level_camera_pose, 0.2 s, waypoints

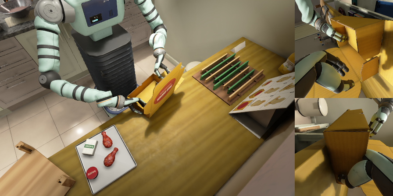R -47 683 391, 55 72 -42, 73 -17 67, 4, tips 9 34 102, 17 49 104, 3 52 105. L 86 607 559, 66 50 -56, 65 0 76, 20, tips 12 -23 104, 18 -56 105, 3 -55 105. Base. Camera 1445, -2 82 57, 100 3 0
R488671348555572458573483567004t500500500i500500500m500500500 L522652390566550444565500576020t500500500i500500500m500500500 B500500500

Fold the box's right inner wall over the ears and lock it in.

R489674347556571457572483567000t504508498i500498499m501494498 L522652389566551444565500576020
